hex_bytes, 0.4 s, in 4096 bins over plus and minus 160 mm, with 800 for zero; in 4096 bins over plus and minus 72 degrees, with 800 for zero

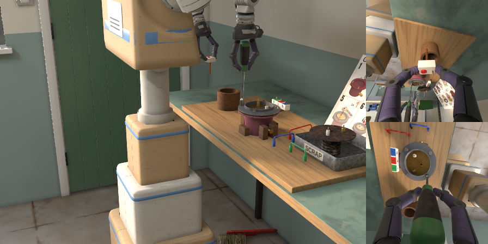R 205 341 1510, 0 100 1, -89 0 -45, 18, tips 0 -17 146, 0 17 146. L 105 373 1842, 29 88 -39, 80 0 60, 31, tips 0 24 146, 0 -23 146. Base. Camera 591, 0 34 94, 100 1 0

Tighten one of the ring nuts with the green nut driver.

8008037FE8057FED95F90800800800800800800800800800800800800E00800800800800800800800800800
